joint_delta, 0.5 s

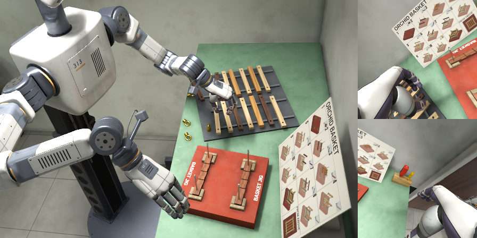R joints 106 61 -93 102 -105 71 -136, 599 -301 428, 0 0 -100, 100 0 0, 96, tips 15 -12 123, 21 106 124, 4 106 125, -13 107 122, -28 104 102. L joints 14 30 -20 125 8 -98 47, 491 243 196, 0 -1 -100, -94 -34 0, 27, tips 15 -26 124, 23 -68 126, 6 -68 126, -10 -40 66, -22 -39 60. Torso joints 840. Base. Camera 968 -679 1198, -43 57 -70, 86 49 -12

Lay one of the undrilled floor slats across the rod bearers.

R500500500499500500499500 L373638719456641615454501t500500500i500500500m500500500r500500500l500500500 B500500500
